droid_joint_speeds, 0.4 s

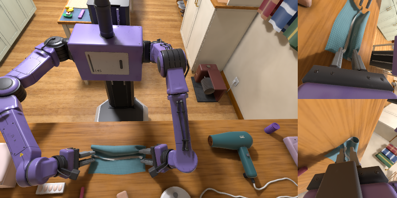R joints 95 26 78 64 112 101 -79, 544 -47 37, -40 57 -71, -87 1 50, 19. L joints 128 2 -8 74 73 -101 119, 544 174 37, -27 -65 -71, -85 -18 50, 30. Torso joints 591. Base. Camera 737 146 740, -57 7 -82, 3 100 6

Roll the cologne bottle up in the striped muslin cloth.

[0.22, -0.09, -0.04, 0.07, -0.21, 0.10, -0.39, 0.80, 0.42, 0.00, -0.11, 0.22, -0.11, 0.15, -0.39, 0.30, -0.001, 0.000, 0.000, 0.000]
